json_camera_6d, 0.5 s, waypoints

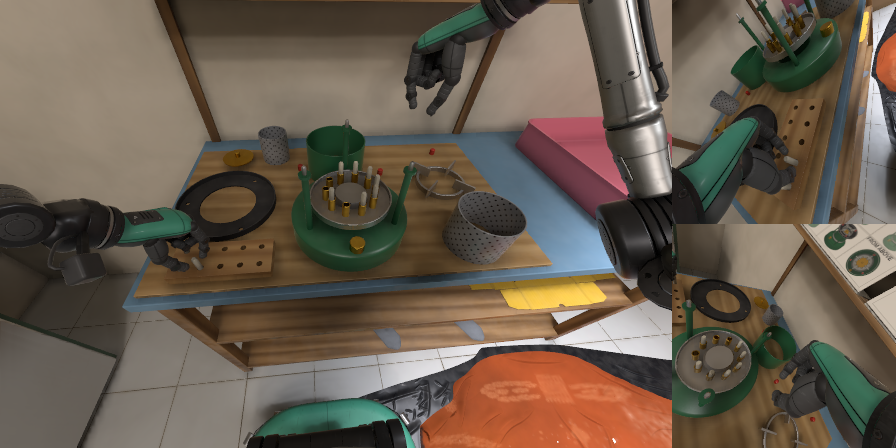R 150 -208 411, -2 66 75, -71 -54 46, 9, tips 15 30 124, 15 64 126, 7 44 74, -10 40 66, -22 39 59. L -268 66 445, -2 66 75, -63 58 -52, 10, tips 15 -29 124, 15 -65 125, 6 -44 74, -10 -40 66, -22 -39 60. Base. Head -6 40. Camera 446, 2 -66 -75
{"right": {"position": [0.150, -0.208, 0.411], "rotation": [-0.705, 0.522, -0.481, -0.709, -0.537, 0.456], "gripper": 0.009, "thumb": [0.015, 0.030, 0.124], "index": [0.015, 0.064, 0.126], "middle": [0.007, 0.044, 0.074], "ring": [-0.010, 0.040, 0.066], "little": [-0.022, 0.039, 0.059]}, "left": {"position": [-0.268, 0.066, 0.445], "rotation": [0.776, 0.483, -0.407, -0.631, 0.576, -0.519], "gripper": 0.010, "thumb": [0.015, -0.029, 0.124], "index": [0.015, -0.065, 0.125], "middle": [0.006, -0.044, 0.074], "ring": [-0.010, -0.040, 0.066], "little": [-0.022, -0.039, 0.060]}, "base": [0.000, 0.000, 0.000], "head": [-0.099, 0.698]}

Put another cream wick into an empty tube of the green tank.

{"right": {"position": [0.150, -0.208, 0.411], "rotation": [-0.704, 0.523, -0.481, -0.710, -0.537, 0.456], "gripper": 0.009, "thumb": [0.015, 0.029, 0.124], "index": [0.015, 0.064, 0.126], "middle": [0.006, 0.043, 0.074], "ring": [-0.010, 0.040, 0.066], "little": [-0.021, 0.039, 0.060]}, "left": {"position": [-0.267, 0.066, 0.444], "rotation": [0.776, 0.483, -0.407, -0.631, 0.576, -0.519], "gripper": 0.000, "thumb": [0.015, -0.035, 0.124], "index": [0.015, -0.058, 0.125], "middle": [0.006, -0.044, 0.074], "ring": [-0.010, -0.040, 0.066], "little": [-0.021, -0.039, 0.060]}, "base": [0.000, 0.000, 0.000], "head": [-0.101, 0.697]}
